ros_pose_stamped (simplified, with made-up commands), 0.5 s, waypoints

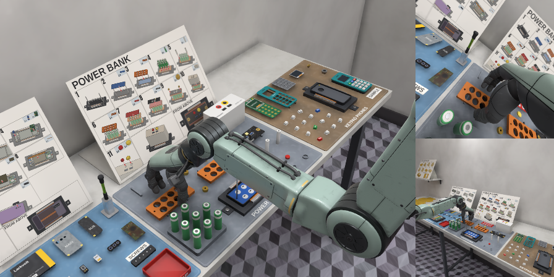R 625 117 859, 0 0 -100, 99 17 0, 61, tips 20 16 149, 31 96 150, 8 97 150, -13 48 80. Base. Camera -53 497 1665, 62 -46 -64, -62 -79 -3
pose: {position: {x: 0.6248, y: 0.1171, z: 0.8593}, orientation: {x: -0.644, y: -0.765, z: 0.000, w: 0.003}}
gripper: {position: 0.0609}
thumb: {thumb_x: 0.0195, thumb_y: 0.0162, thumb_z: 0.1488}
index: {index_x: 0.0308, index_y: 0.0957, index_z: 0.1502}
middle: {middle_x: 0.0080, middle_y: 0.0966, middle_z: 0.1495}
ring: {ring_x: -0.0134, ring_y: 0.0483, ring_z: 0.0801}
base: {forward: 0.0000, left: 0.0000, turn_left: 0.000}

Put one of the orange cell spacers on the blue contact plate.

pose: {position: {x: 0.6246, y: 0.1174, z: 0.8454}, orientation: {x: -0.644, y: -0.765, z: -0.001, w: 0.003}}
gripper: {position: 0.0605}
thumb: {thumb_x: 0.0195, thumb_y: 0.0165, thumb_z: 0.1488}
index: {index_x: 0.0308, index_y: 0.0952, index_z: 0.1502}
middle: {middle_x: 0.0078, middle_y: 0.0967, middle_z: 0.1495}
ring: {ring_x: -0.0134, ring_y: 0.0483, ring_z: 0.0804}
